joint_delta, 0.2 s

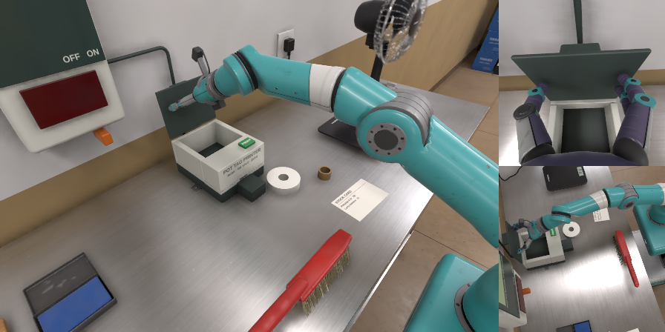R joints -9 55 36 -24 37 98, 770 80 185, 85 0 -52, 0 -100 0, 94, tips 0 -55 123, 10 54 123, -10 53 123. Torso joints 517. Camera 216 439 492, 55 -55 -63, -72 -69 -3

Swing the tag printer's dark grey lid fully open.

R500510494494480515501t500500500i500500501m500500500
